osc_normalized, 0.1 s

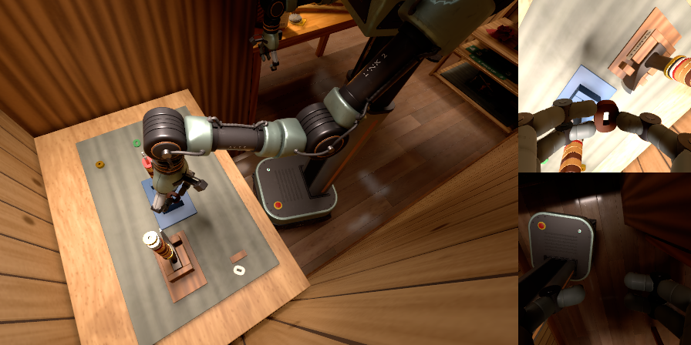R 183 -281 877, -7 0 -100, 19 -98 -2, 37, tips 0 -28 129, 12 27 130, -12 26 131. L 579 299 967, 14 5 -99, 59 80 12, 18, tips 0 20 130, 12 -15 130, -12 -16 131. Base. Camera 473 571 1547, -18 -46 -87, -97 21 9

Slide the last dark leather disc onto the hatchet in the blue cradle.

[0.000, 0.000, 0.000, 0.000, 0.000, 0.000, 0.41, 0.000, 0.000, 0.000, 0.000, 0.000, 0.000, 0.000, 0.000, 0.000, 0.051, -0.074, 0.158, -0.005, -0.007, -0.116, 0.94, 0.000, 0.000, 0.000, 0.000, 0.000, 0.000, 0.000, 0.000, 0.000, 0.000, 0.000, 0.000]
